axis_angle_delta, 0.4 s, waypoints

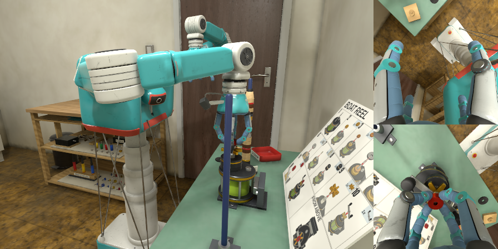R 485 -274 170, 0 -1 -100, -2 100 -1, 21, tips 0 -17 122, 17 0 123, 0 17 123, -17 0 123. L 274 84 307, 0 0 -100, 0 -100 0, 126, tips 0 73 123, 73 0 123, 0 -73 123, -73 0 123. Base. Camera 560 -841 372, -33 91 -27, 94 33 -2

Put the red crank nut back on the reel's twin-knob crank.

right position: 0.0 0.0 -0.1; rotation: 0.00 0.00 -1.00 17.6; gripper: 2.5; thumb: 0.0 -0.2 0.0; index: 0.2 0.0 0.0; middle: 0.0 0.2 0.0; ring: -0.2 0.0 0.0
left position: 0.0 0.0 0.0
base: 0.0 0.0 0.0
